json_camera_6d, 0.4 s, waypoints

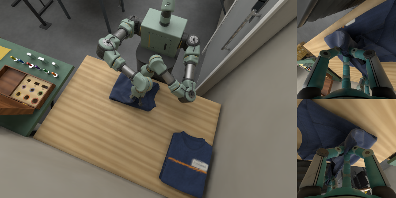R -94 -29 951, -29 22 93, -89 -43 -18, 3, tips 0 -12 145, 7 5 143, -6 5 143. L -48 -168 997, -40 17 90, 85 45 29, 4, tips 0 11 145, 8 -5 144, -8 -5 144. Base. Camera 1822, 4 -33 -94
{"right": {"position": [-0.094, -0.029, 0.951], "rotation": [-0.360, 0.877, -0.318, -0.887, -0.427, -0.176], "gripper": 0.003, "thumb": [0.000, -0.012, 0.145], "index": [0.007, 0.005, 0.143], "middle": [-0.006, 0.005, 0.143]}, "left": {"position": [-0.048, -0.168, 0.997], "rotation": [0.355, -0.879, 0.318, 0.846, 0.447, 0.291], "gripper": 0.004, "thumb": [0.000, 0.011, 0.145], "index": [0.008, -0.005, 0.144], "middle": [-0.008, -0.005, 0.144]}, "base": [0.000, 0.000, 0.000]}

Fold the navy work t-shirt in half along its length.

{"right": {"position": [-0.038, 0.010, 0.996], "rotation": [-0.357, 0.878, -0.319, -0.865, -0.439, -0.242], "gripper": 0.000, "thumb": [0.000, -0.004, 0.141], "index": [0.000, 0.000, 0.139], "middle": [-0.001, 0.000, 0.139]}, "left": {"position": [0.006, -0.130, 1.041], "rotation": [0.355, -0.880, 0.316, 0.822, 0.455, 0.343], "gripper": 0.000, "thumb": [0.000, 0.004, 0.142], "index": [-0.001, 0.000, 0.139], "middle": [0.000, -0.001, 0.139]}, "base": [0.000, 0.000, 0.000]}
